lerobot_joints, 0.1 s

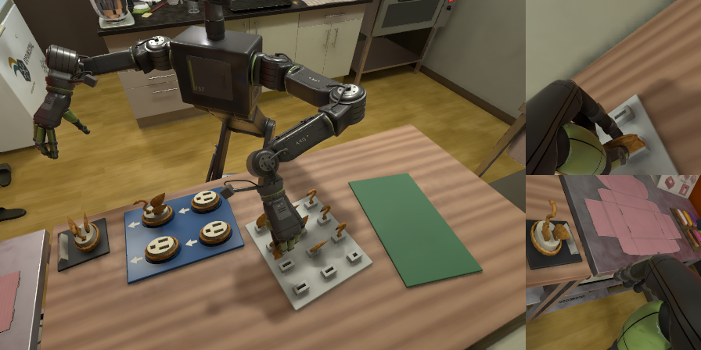R joints 78 57 -52 114 -117 96 -129, 492 -267 198, 1 0 -100, 100 -8 1, 96, tips 15 -12 123, 21 106 124, 4 106 125, -13 107 122, -28 104 102. L joints 105 56 -111 96 52 -79 93, 572 393 94, 9 9 -99, -69 -71 -13, 0, tips 15 -35 124, 16 -56 126, 6 -44 66, -10 -41 59, -22 -40 54. Torso joints 371. Base. Camera 912 444 728, -65 -19 -73, -30 95 2
{"right_j1.pos": 78.0, "right_j2.pos": 57.2, "right_j3.pos": -52.0, "right_j4.pos": 114.4, "right_j5.pos": -116.9, "right_j6.pos": 96.3, "right_j7.pos": -128.9, "right_grip.pos": 100, "right_thumb_x.pos": 14.9, "right_thumb_y.pos": -12.0, "right_thumb_z.pos": 123.1, "right_index_x.pos": 21.1, "right_index_y.pos": 105.6, "right_index_z.pos": 124.2, "right_middle_x.pos": 3.9, "right_middle_y.pos": 106.3, "right_middle_z.pos": 125.3, "right_ring_x.pos": -12.5, "right_ring_y.pos": 106.7, "right_ring_z.pos": 121.6, "right_little_x.pos": -28.2, "right_little_y.pos": 104.4, "right_little_z.pos": 102.2, "left_j1.pos": 104.6, "left_j2.pos": 55.9, "left_j3.pos": -111.2, "left_j4.pos": 95.9, "left_j5.pos": 51.8, "left_j6.pos": -78.8, "left_j7.pos": 92.6, "left_grip.pos": 0, "left_thumb_x.pos": 15.1, "left_thumb_y.pos": -35.3, "left_thumb_z.pos": 124.2, "left_index_x.pos": 16.2, "left_index_y.pos": -56.2, "left_index_z.pos": 125.7, "left_middle_x.pos": 6.3, "left_middle_y.pos": -43.9, "left_middle_z.pos": 66.4, "left_ring_x.pos": -10.1, "left_ring_y.pos": -41.4, "left_ring_z.pos": 59.2, "left_little_x.pos": -21.6, "left_little_y.pos": -40.4, "left_little_z.pos": 53.8, "t1.pos": 371.0, "forward.pos": 0.0, "left.pos": 0.0, "turn_left.pos": 0.0}

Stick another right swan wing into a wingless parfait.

{"right_j1.pos": 78.0, "right_j2.pos": 57.2, "right_j3.pos": -52.0, "right_j4.pos": 114.3, "right_j5.pos": -116.9, "right_j6.pos": 96.3, "right_j7.pos": -128.9, "right_grip.pos": 100, "right_thumb_x.pos": 14.9, "right_thumb_y.pos": -12.0, "right_thumb_z.pos": 123.1, "right_index_x.pos": 21.1, "right_index_y.pos": 105.6, "right_index_z.pos": 124.2, "right_middle_x.pos": 3.9, "right_middle_y.pos": 106.3, "right_middle_z.pos": 125.3, "right_ring_x.pos": -12.6, "right_ring_y.pos": 106.7, "right_ring_z.pos": 121.6, "right_little_x.pos": -28.2, "right_little_y.pos": 104.3, "right_little_z.pos": 102.2, "left_j1.pos": 104.8, "left_j2.pos": 50.4, "left_j3.pos": -108.7, "left_j4.pos": 96.4, "left_j5.pos": 53.1, "left_j6.pos": -83.3, "left_j7.pos": 95.1, "left_grip.pos": 0, "left_thumb_x.pos": 16.0, "left_thumb_y.pos": -39.3, "left_thumb_z.pos": 123.2, "left_index_x.pos": 17.2, "left_index_y.pos": -50.5, "left_index_z.pos": 123.9, "left_middle_x.pos": 6.3, "left_middle_y.pos": -43.9, "left_middle_z.pos": 66.7, "left_ring_x.pos": -10.5, "left_ring_y.pos": -41.6, "left_ring_z.pos": 58.9, "left_little_x.pos": -21.2, "left_little_y.pos": -40.3, "left_little_z.pos": 54.1, "t1.pos": 371.0, "forward.pos": 0.1, "left.pos": 0.0, "turn_left.pos": 0.0}
